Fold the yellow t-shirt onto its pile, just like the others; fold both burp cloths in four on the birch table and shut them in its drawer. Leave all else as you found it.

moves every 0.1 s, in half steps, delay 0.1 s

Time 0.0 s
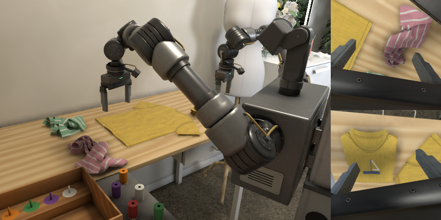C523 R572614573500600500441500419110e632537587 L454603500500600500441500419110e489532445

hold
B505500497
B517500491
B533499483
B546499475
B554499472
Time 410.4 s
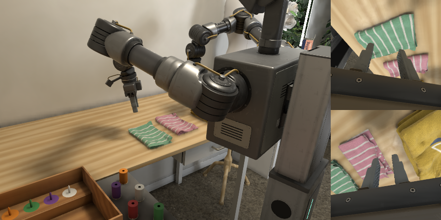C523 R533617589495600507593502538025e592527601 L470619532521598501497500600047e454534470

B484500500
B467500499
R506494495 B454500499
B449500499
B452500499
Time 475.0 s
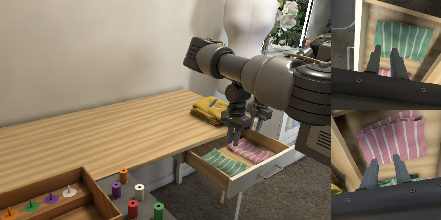C523 R609649550495600507560509420030e665548542 L573642497503600495440506580015e529546465

L545554505495500497496
L542558505496500495500e538544513
L538560503495500497497e543542512
L534562501495500497500e540544509
L530562499495500497500e539546507
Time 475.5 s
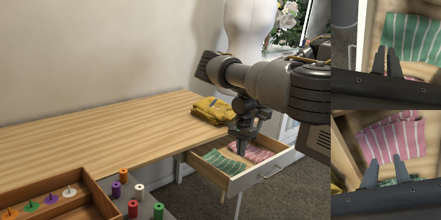C523 R609649550495600507560509420030e665548542 L582656498506599490441511580007e539557469

L524560498496500495500
L520558499496500495493
L517556499497500497500
L513550500497500497500
L512544498497500497500
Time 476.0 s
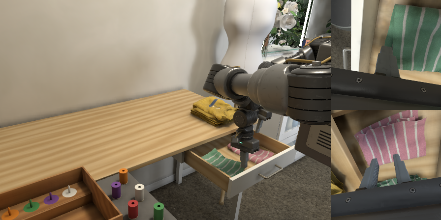C523 R609649550495600507560509420030e665548542 L587670498510599487441516579000e546568469

L506534498
L504520499
L503508500
L500502500500500500500
L500500500
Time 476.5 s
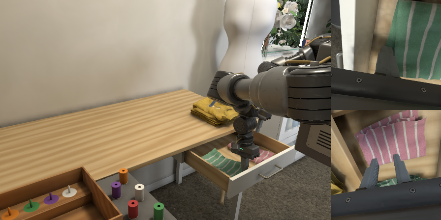C523 R609649550495600507560509420030e665548542 L588674498510598486441517579000e549571468

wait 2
L500504500
L499510498
L499518498
L499520498
L500520497
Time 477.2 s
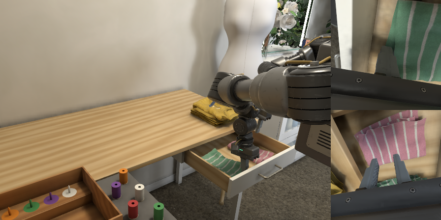C523 R609649550495600507560509420030e665548542 L588677498510598486441517579000e550573468

L499516498
L500510500
hold
hold
hold
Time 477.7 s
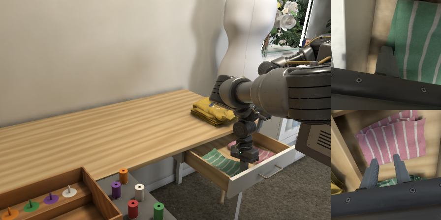C523 R609649550495600507560509420030e665548542 L588679498510599486441517579000e551575468

L501504502
L504504505
L506504508
L508504509
L510504510
L510504510
